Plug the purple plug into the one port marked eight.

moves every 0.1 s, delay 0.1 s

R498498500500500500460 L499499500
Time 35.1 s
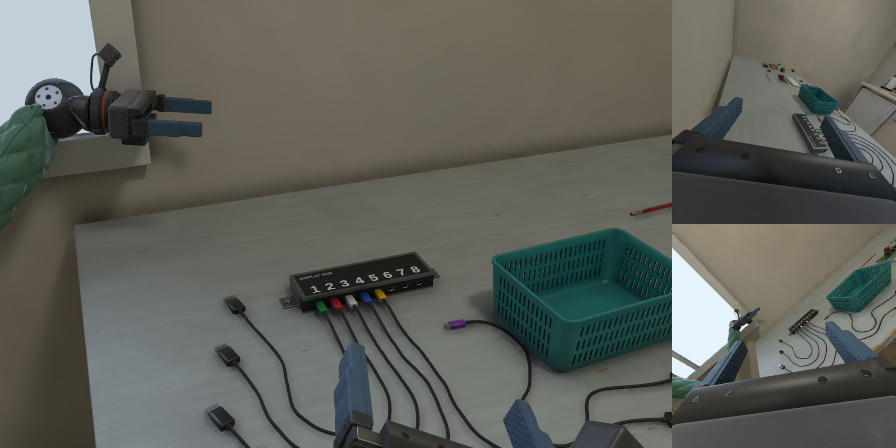C528 R518578342496507600592539501110e425619217 L452592505600507505505493400110e328655422

R499499504498501500460
R501501511495503501460
R504503519492505502500 L498499501
R506504526488507502460
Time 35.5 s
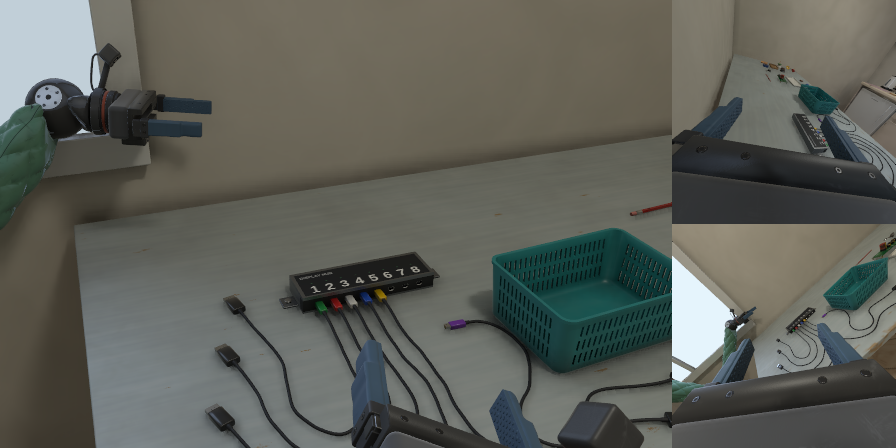C528 R519579345499512599592540497078e427617216 L452592505600507505505493400110e328655422

R506505531486508502460
R507505532485509503476
R507507534484510503500e535475510
R508508537484511503500e535483521
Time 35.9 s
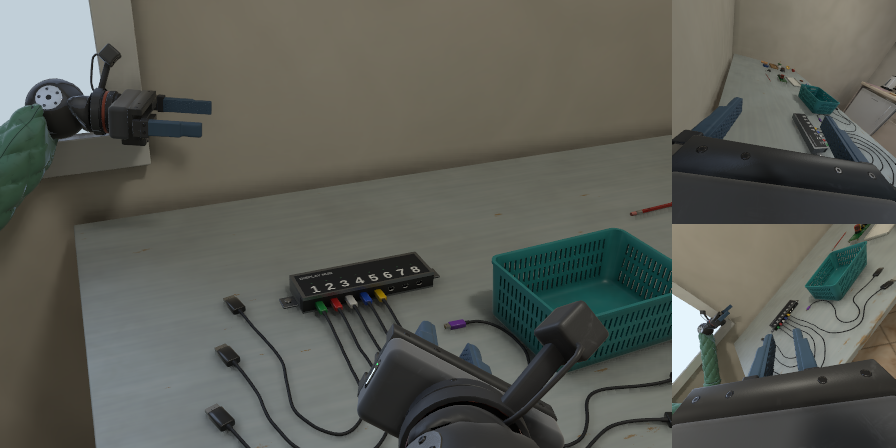C528 R522582359509532594588541477026e439605214 L452592505600507505505493400110e328655422

R509509541486513503500e534494533
R510509543487514503500e531503543
R510511546488514502500
R511512548490514502500
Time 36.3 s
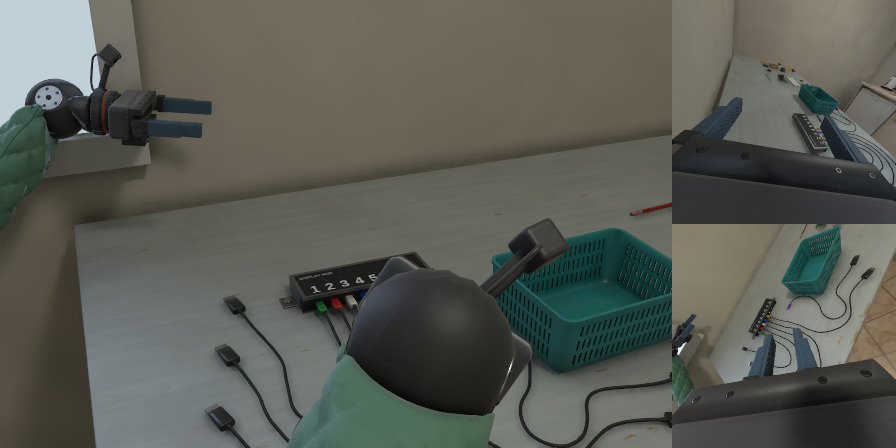C528 R527587376524551583580538454026e452601226 L452592505600507505505493400110e328655422

R510515547490513502500
R509516546490513503500
R509518546490512504500
R508519544489510505500 L499498500
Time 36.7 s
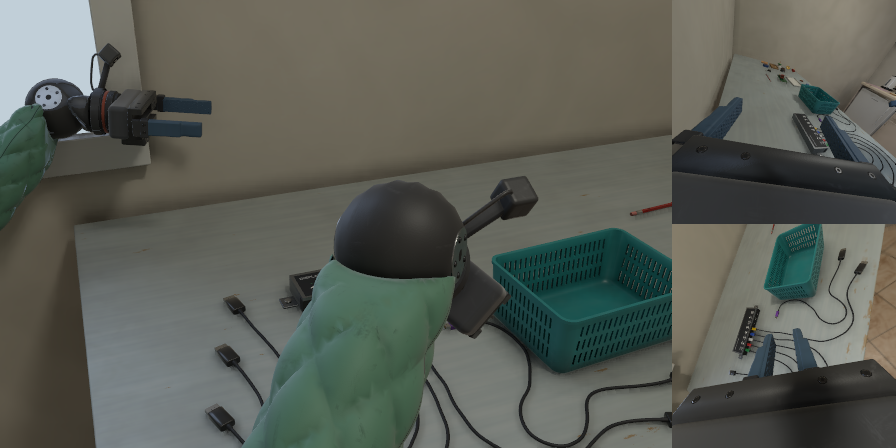C528 R532594396536563569568533434026e461606250 L452592505600507505505493400110e328655422

R507520545488510506500
R507522544487510507500
R506524541487509508500 L498499500
R505524537486509508500
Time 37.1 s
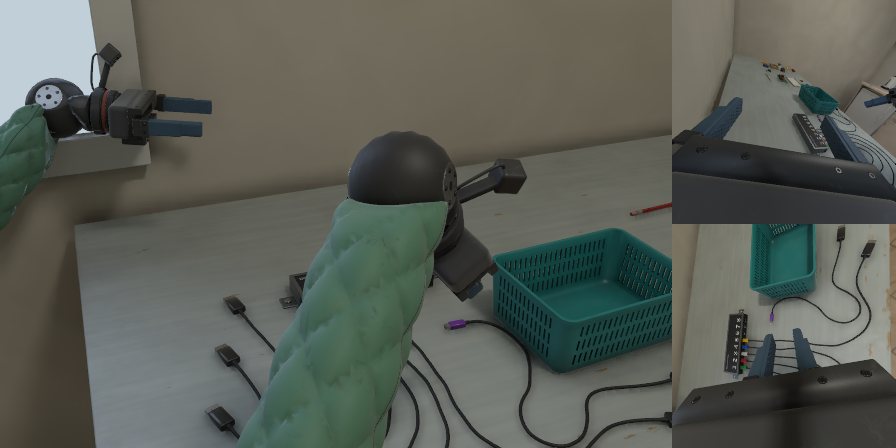C528 R536604415537577551555526420026e468607276 L452592505600507505505493400110e328655422

R505525535485509508500
R505523532485508507500
R503521528486507507500
R502518524488507506500
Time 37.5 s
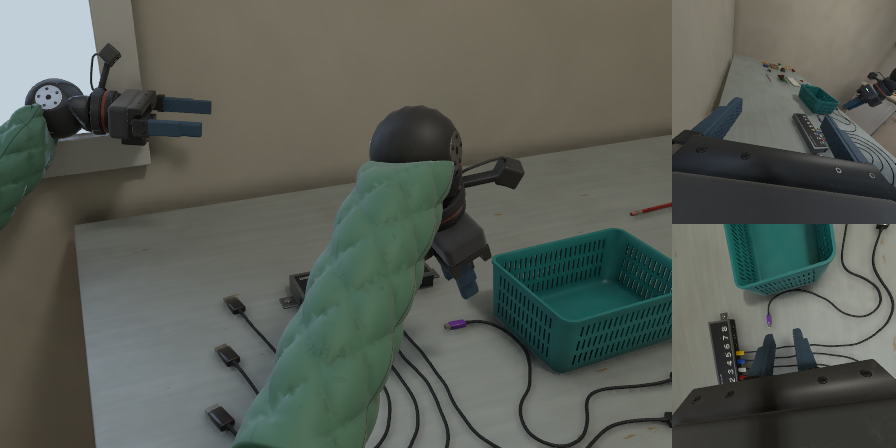C528 R538616430532590528542513410026e472602301 L452592506600507505505493400110e328655421

R501515520490506506500
R501512517491504505500
R501509511493503503500e504483528
R501506508496503502500e506483519
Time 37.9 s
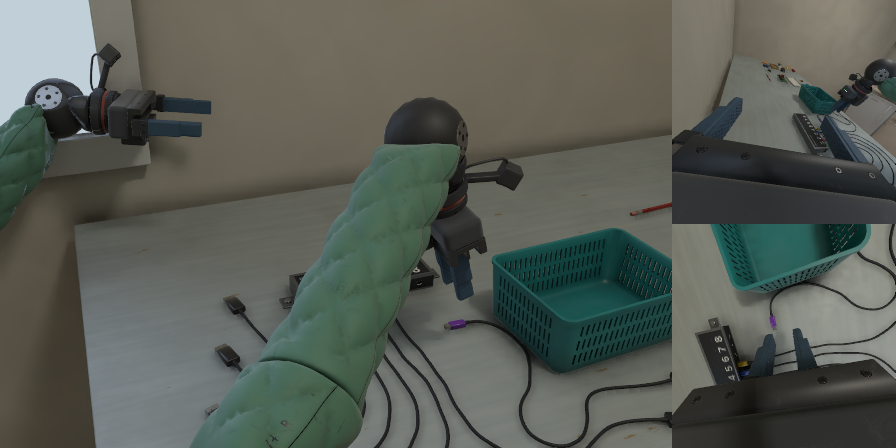C528 R539623439526596512534502406026e472596318 L452592506600507505505493400110e328655421

R501502504498502501500e503488514
R499500501499500501500e500494510
hold
hold
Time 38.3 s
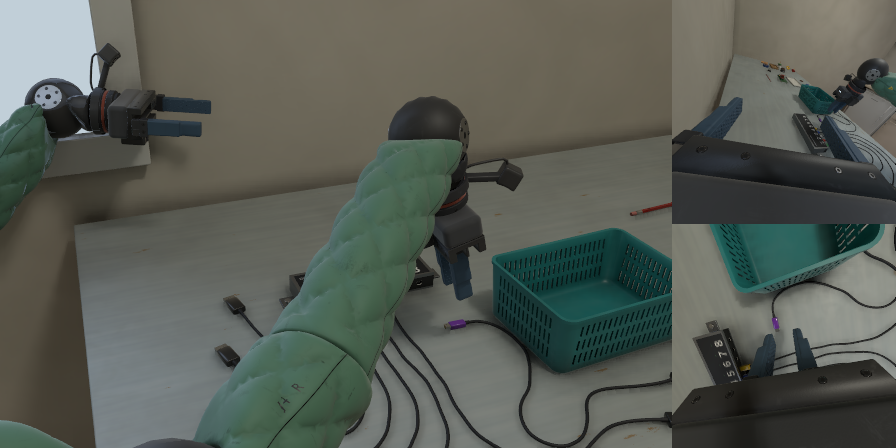C528 R540624441524597508532500405026e474592322 L451592506600507505505493400110e328655421

hold
hold
hold
R500497498
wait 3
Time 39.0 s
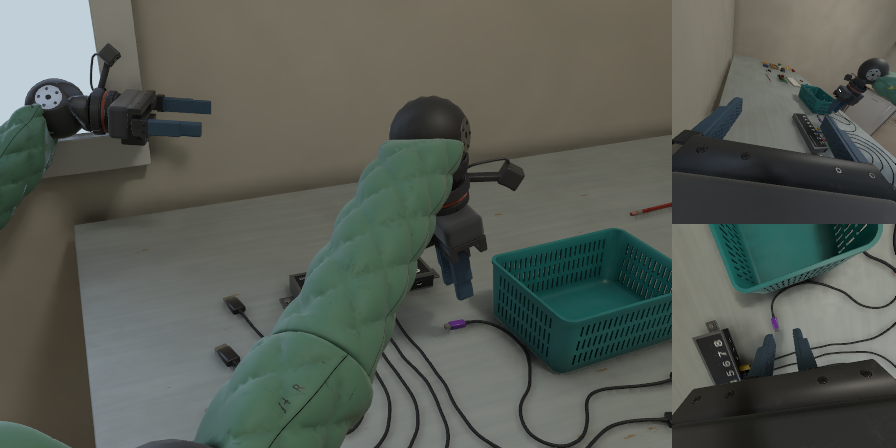C528 R540624440524597508532500405026e474592322 L452592506600507504505493400110e328655421

R500503502
R501509504
R503514507
R504518509
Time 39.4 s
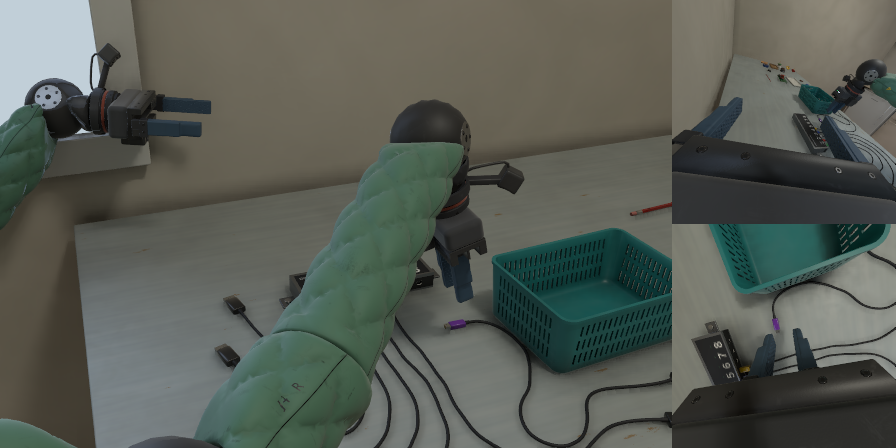C528 R540626441524597508532500405026e474592323 L452592506600507504505493400110e328655421

R504519509500501499500
R503518508
R502515505
R501514502
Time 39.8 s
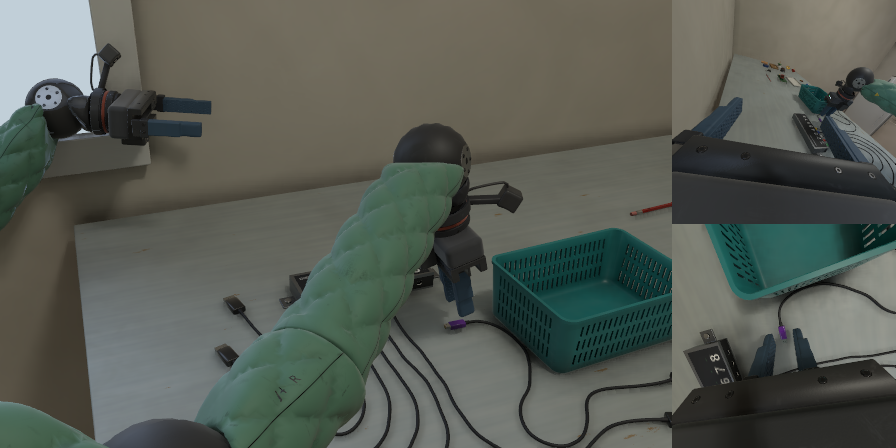C528 R542635446525597508531499405026e472592328 L452592506600507504505493400110e328655421

R501512500
R500510500
R500507500
R499504499
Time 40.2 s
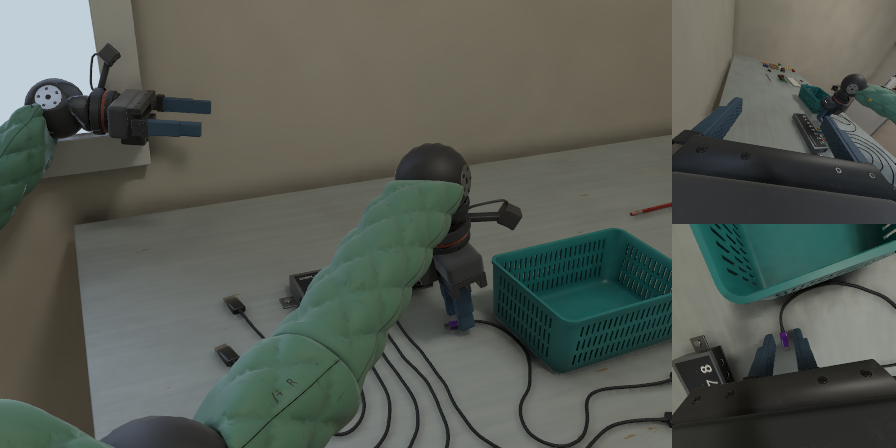C528 R543641447525597508531500405026e471594329 L451592506600507504505493400110e328655421

R499501499
hold
hold
R499498499500500500474
hold
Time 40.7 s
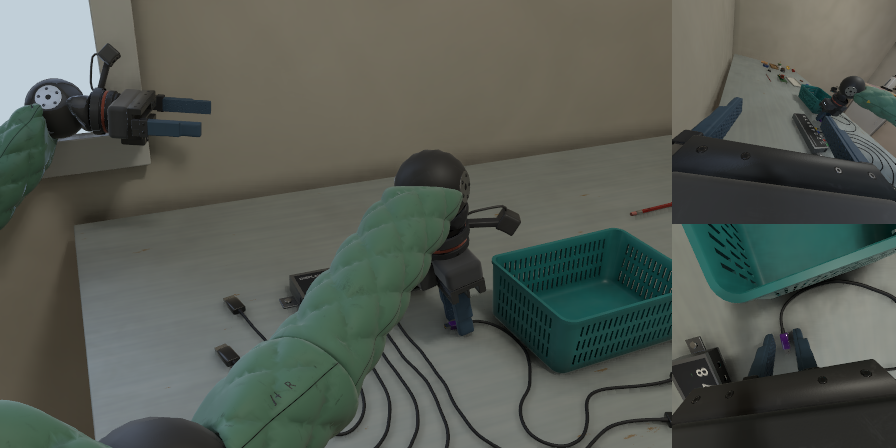C528 R543642447525597508531500405026e471594330 L451592506600507504505493400110e328655421

hold
hold
hold
hold
R500495498501503500500
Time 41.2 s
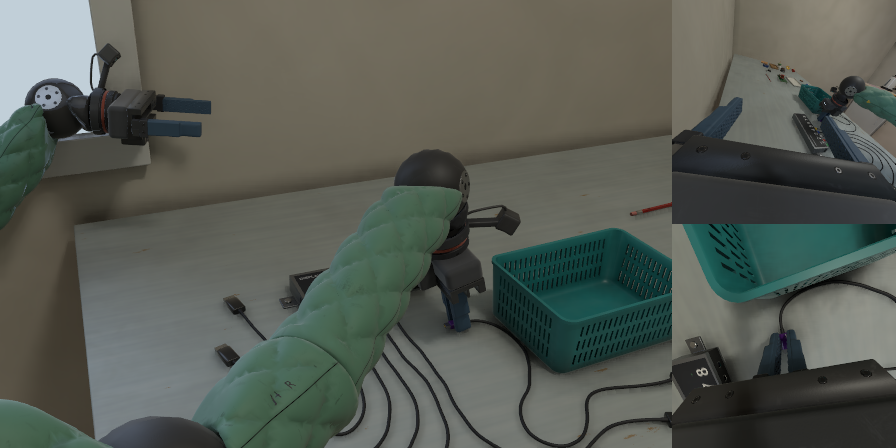C528 R543642447525597508531499405010e471594330 L452592506600507504505493400110e328655421

R500490498501506500500
R500486498500508500500e503490510
R499483499500511500500e507484509
R499482500500515500500
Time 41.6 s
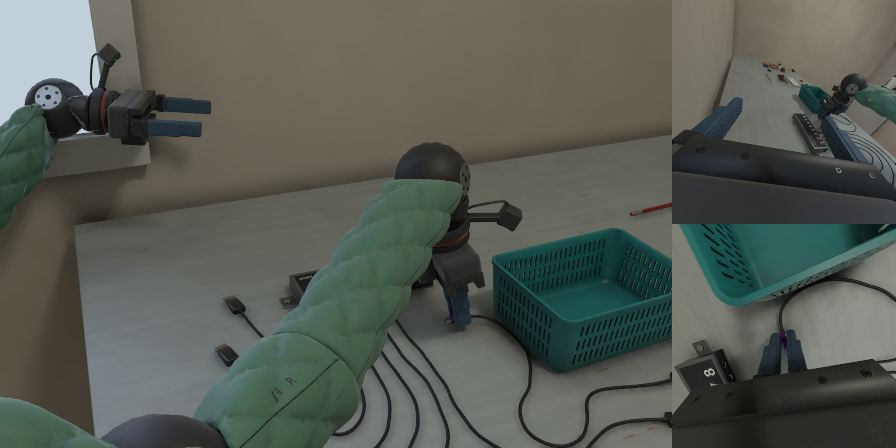C528 R543639446525596506524500403010e471593330 L452592506600507504505493400110e328655421

R498484501500517500500
R496489503500518500500e500488520
R496492503500519500500e502484518
R497495503500518500500e499487521
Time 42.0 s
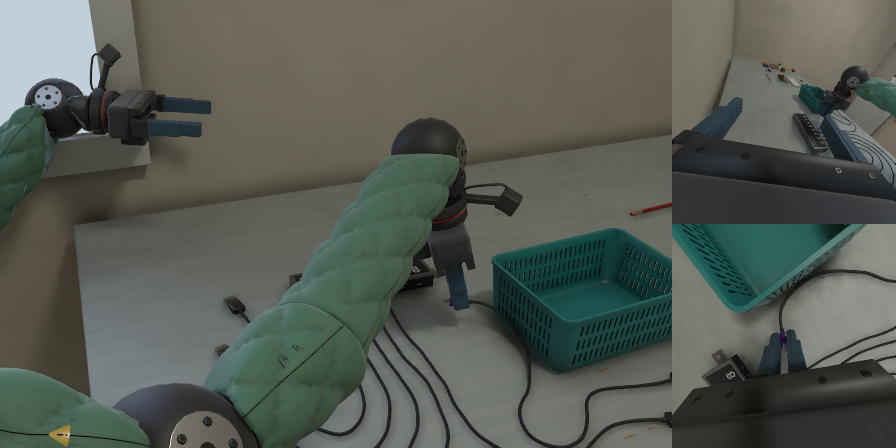C528 R542634447526596500500500400010e473588333 L452592506600507504505493400110e328655421

R496497504500518500500e498488522
R496497505500518500500e499485522
R496497504500518500500e497488523
R496499503500518500500e496488523
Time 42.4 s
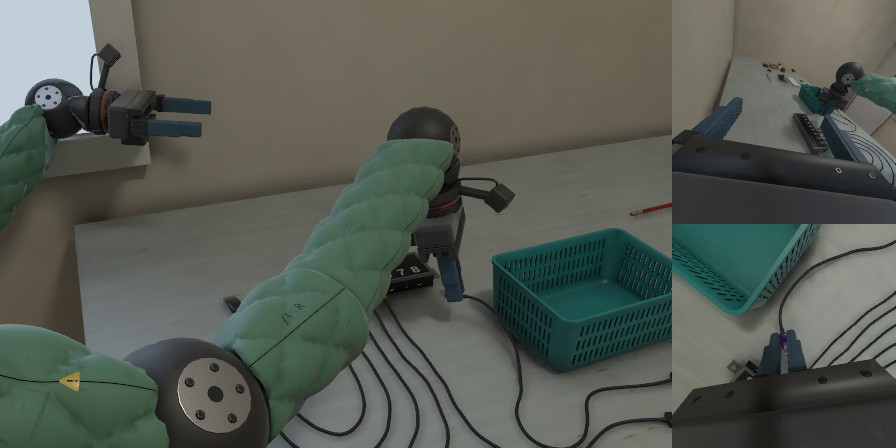C528 R541633450525596493473500404010e474583338 L452592506600507504505493400110e328655421

R495500504500518500500e496486523
R495500504500518500500e494489525
R495500504500518500500
R495501504500518500500
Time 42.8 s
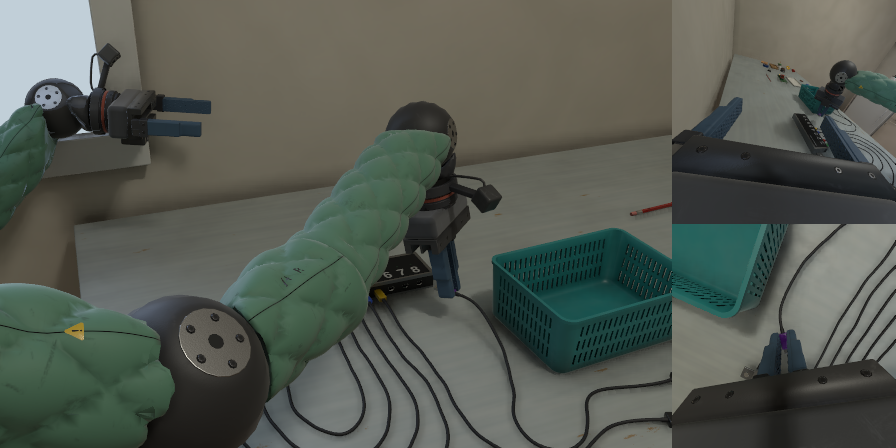C528 R539633452522596486448500415010e473579344 L451592506600507505505493400110e328655421

R495502505500518500500e490490527
R495503504500518500500e492486526
R496502504501516500500e492488526
R496502504501515500500
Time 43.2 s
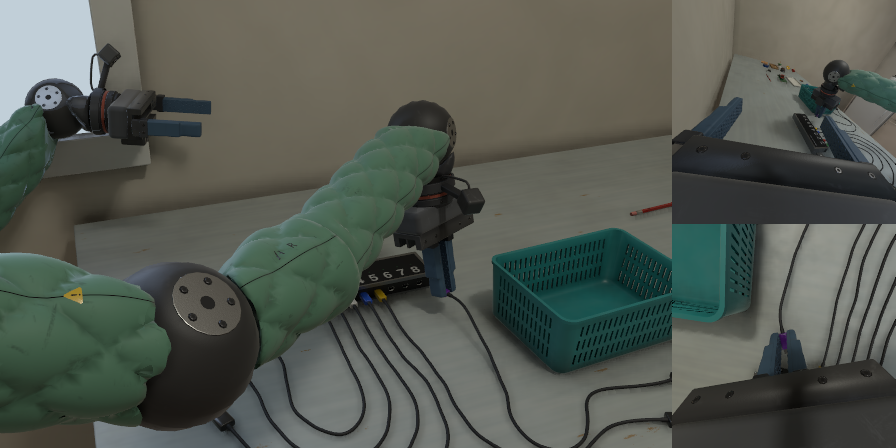C528 R538635454518596480427500432010e471576351 L452592506600507504505493400110e328655421

R495503504500514500500
R495504505501512500500
R496504505501510500500
R496504504501509501500
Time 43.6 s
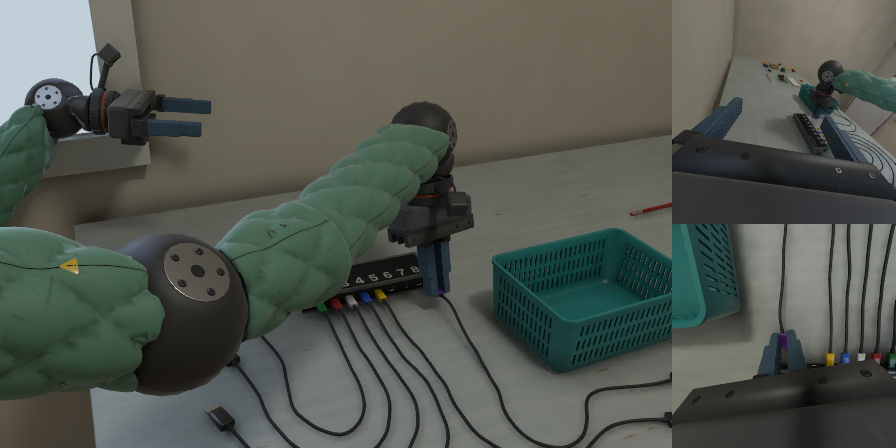C528 R536637457513597478414500449010e468575357 L451592506600507504505493400110e328655421

R495503504501508500500
R496504503501507500500
R496503503501506500500
R497501502501504500500
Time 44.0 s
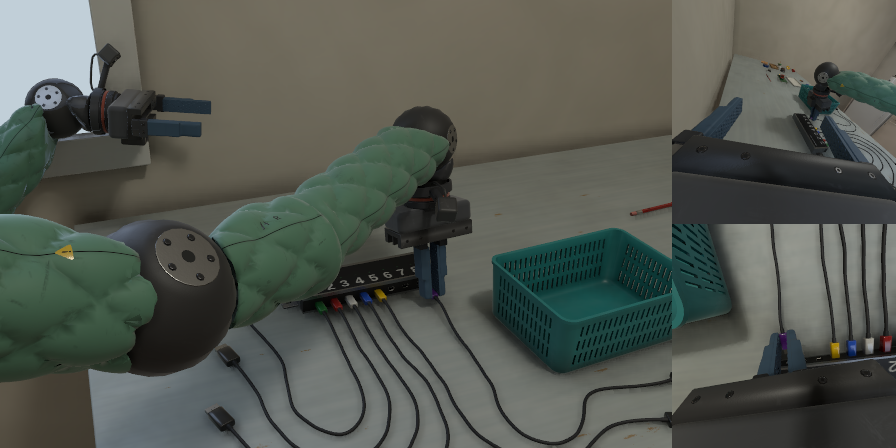C528 R535640460510597478408500460010e465574362 L451592506600507504505493400110e328655421

R498500500500503500500
hold
hold
hold
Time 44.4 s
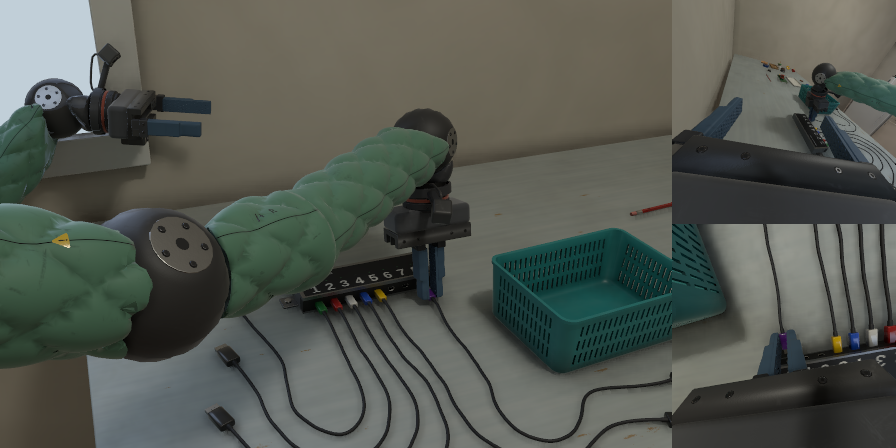C528 R534641461509597477407500464010e464573364 L451592506600507504505493400110e328655421

R498497500
R497497502
R496497503
R497498502
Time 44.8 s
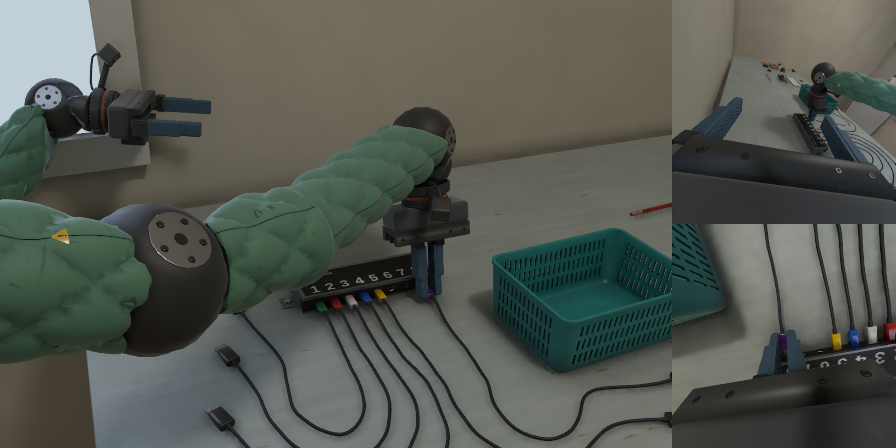C528 R534640462509597477407500464010e463573365 L451592506600507504505493400110e328655421

R497498501
R498497500
R498497499
R498497500
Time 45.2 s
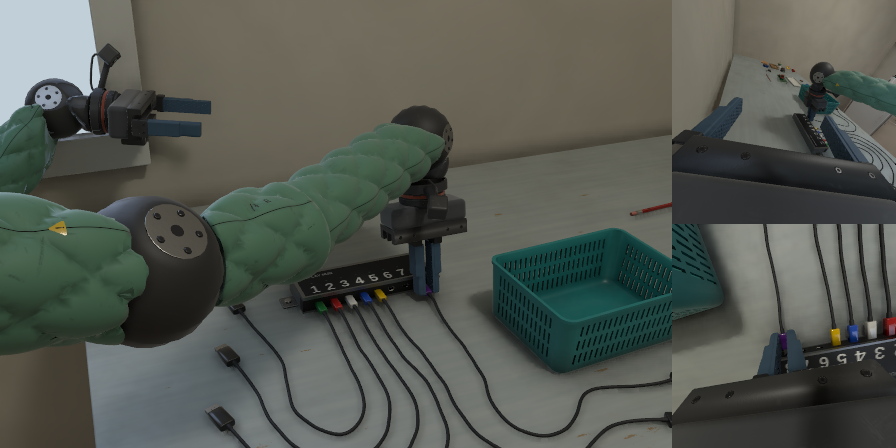C528 R533640463509597477407500464010e462572367 L452592506600507504505493400110e328655421

R497497501
R497497501
R496497502
R495497503
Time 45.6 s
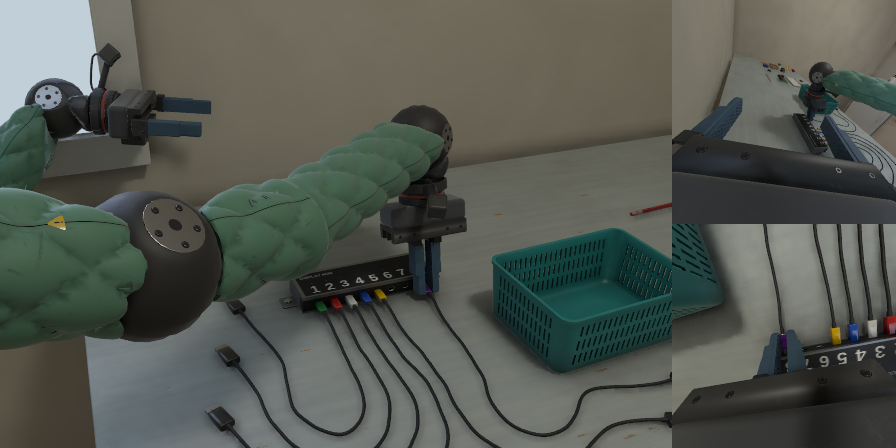C528 R533641463509597476407500464010e462571368 L452592506600507504505493400110e328655421

hold
L500498499
R497497502
hold
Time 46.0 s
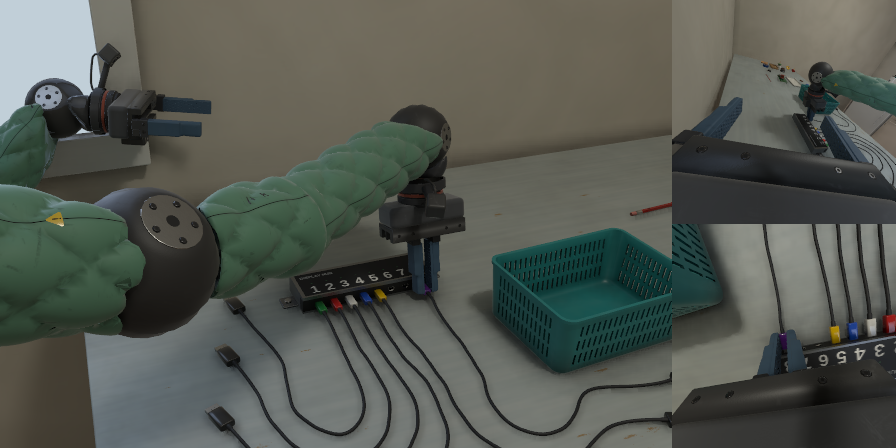C528 R533641464509597476407500464010e461571369 L452592506600507504505493400110e328655421

hold
R496497503
R495497505
R494497507
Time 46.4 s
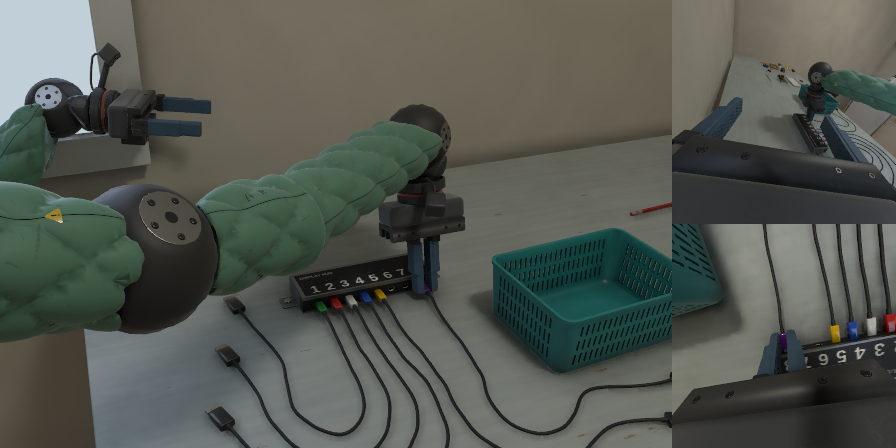C528 R533640464509597476407500464010e461571370 L452592506600507504505493400110e328655421

R494497507 L499499499
R495497505
hold
hold
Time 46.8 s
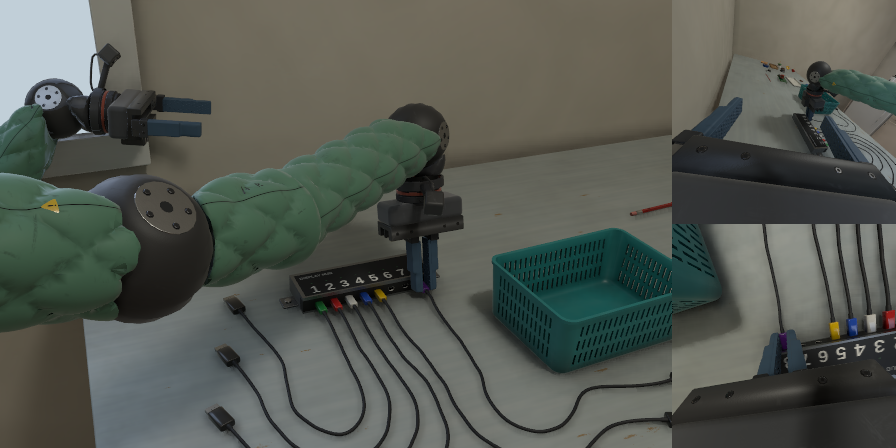C528 R532640465509597475407499464010e460569372 L452592505600507504505493400110e328655421

R496497502
R497497500
R498497498
R499497496
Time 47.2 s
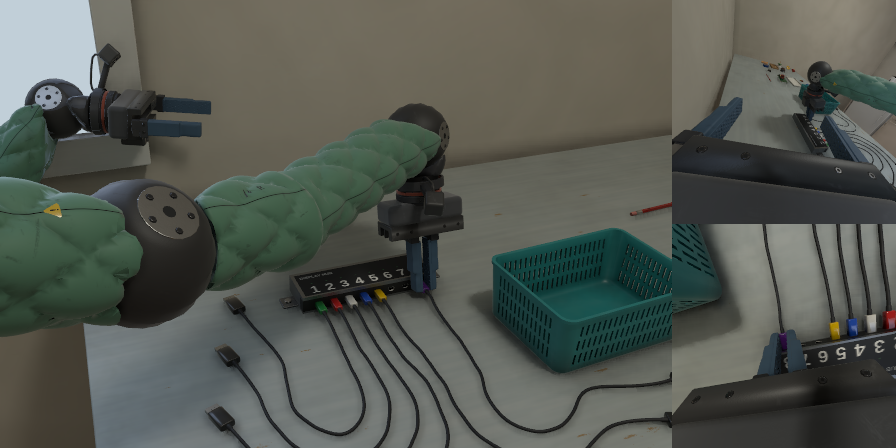C528 R532640465509597476407500464010e460570371 L451592506600507505505493400110e328655421

hold
L499497498
L500497497
hold
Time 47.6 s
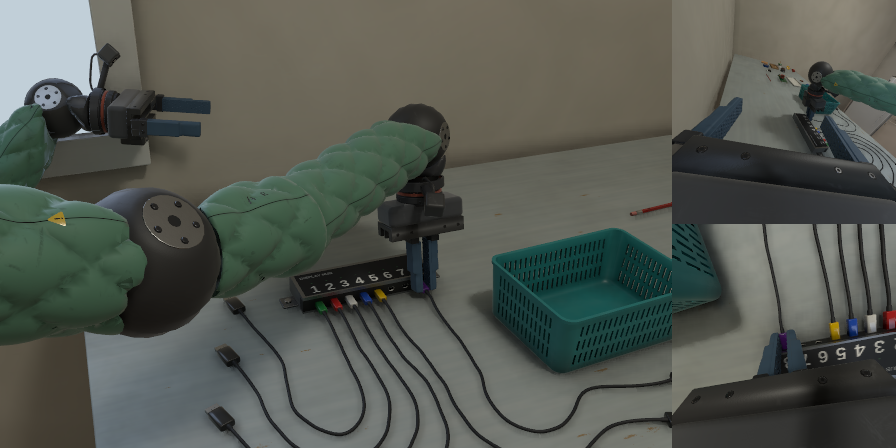C528 R532641465509597477407500464010e461571369 L451592506600507505505493400110e328655421

R499497496500500500514
hold
hold
R498497497 L499499499
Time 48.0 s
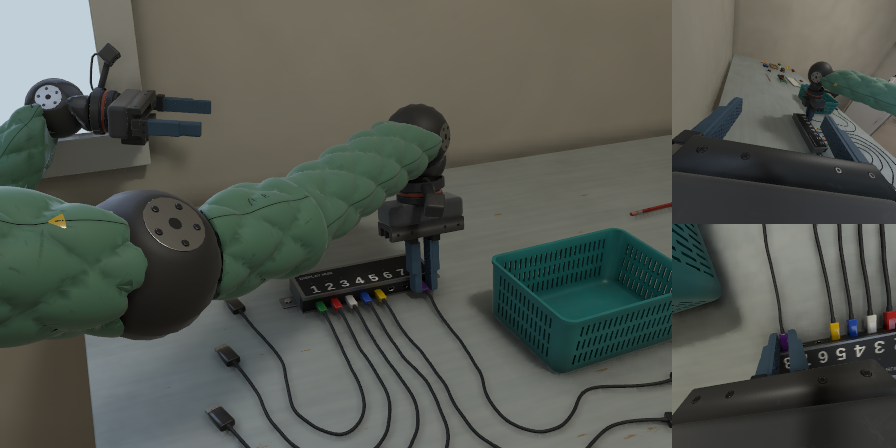C528 R533640464509597477407500464023e462571369 L452592506600507504505493400110e328655421

R497497498
R498492498 L499499500
R499486497
R500478497
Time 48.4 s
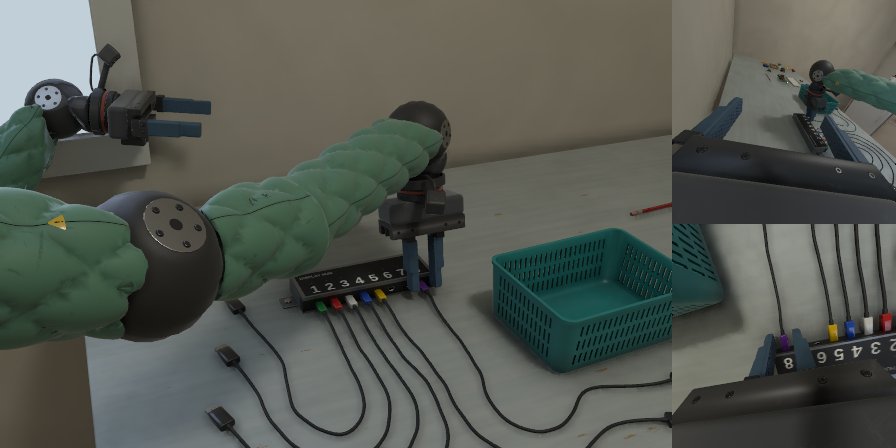C528 R533639464509597477407500464024e462571368 L451592506600507504505493400110e328655421

R501472494
R502465490
R503462486
R504463485
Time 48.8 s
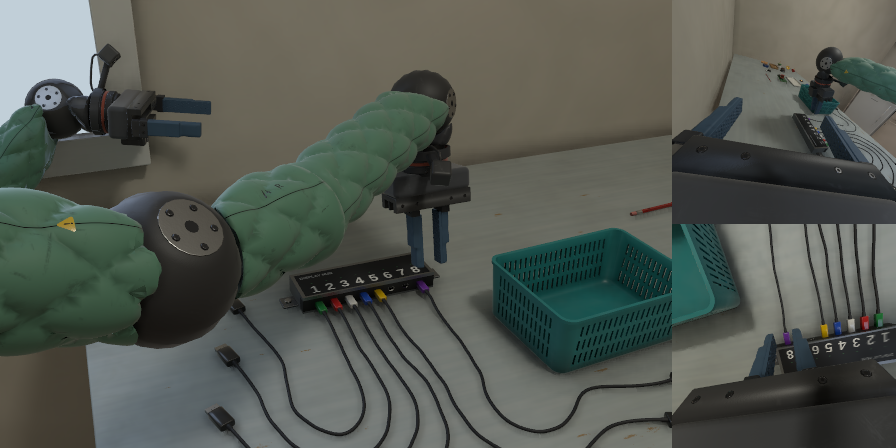C528 R533626462509597477407500464024e466569363 L452592506600507504505493400110e328655421

R504467486
R503475489e506485499
R502482492e503486501
R501489494
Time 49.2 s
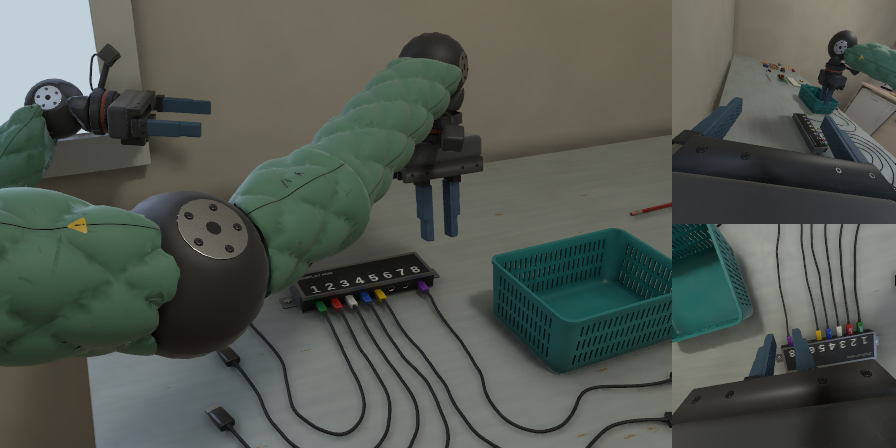C528 R536614457509597477407500464024e472565356 L451592506600507504505493400110e328655421

hold
L499498499
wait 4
L500498499
R498498499
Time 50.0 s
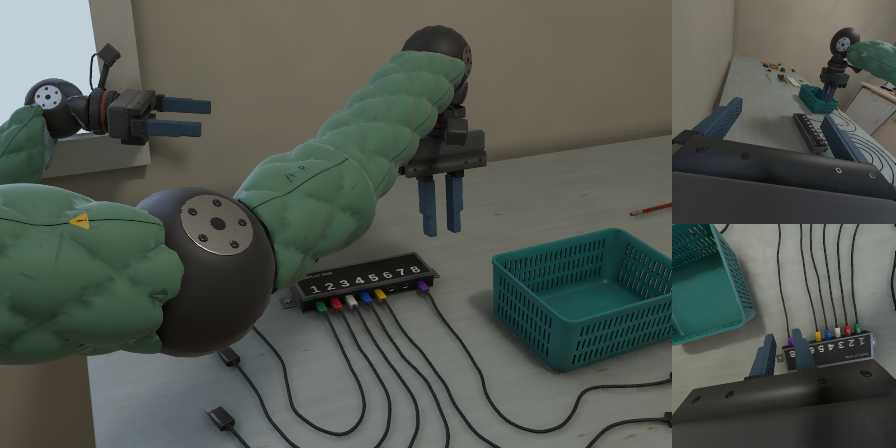C528 R536613456509597477407500464024e474564355 L451592506600507504505493400110e328655421

hold
hold
hold
hold
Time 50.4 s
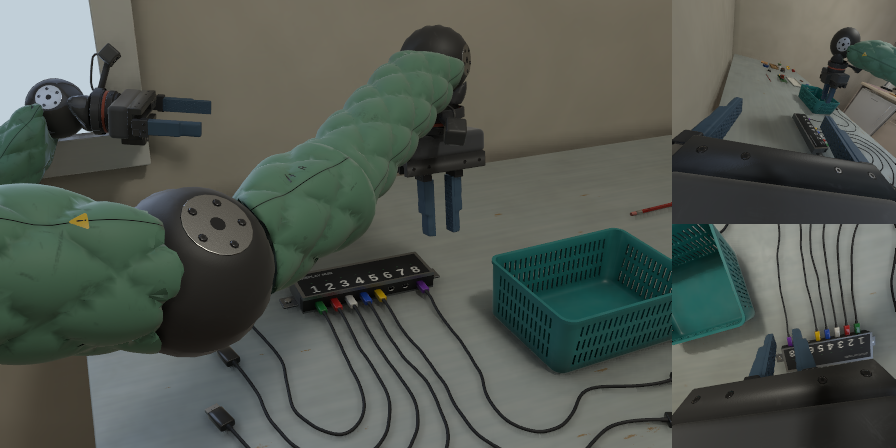C528 R535613456509597477407500464024e474564355 L452592506600507504505493400110e328655421

hold
hold
hold
hold
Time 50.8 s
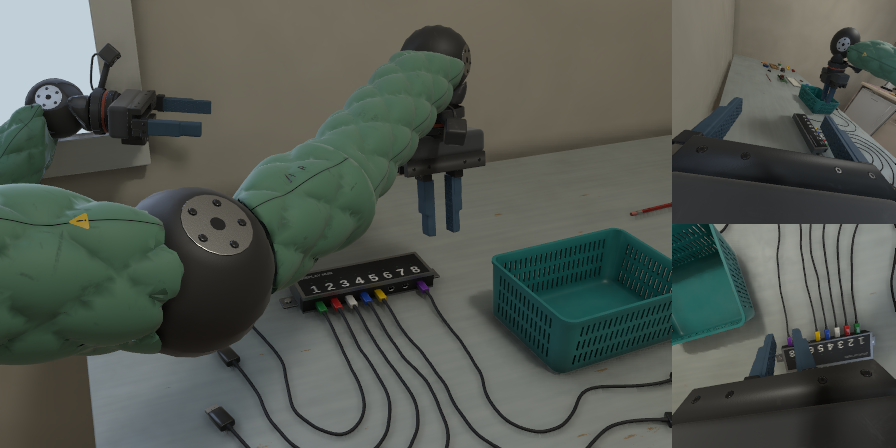C528 R535613456509597477407500464024e474564355 L452592506600507504505493400110e328655421

done
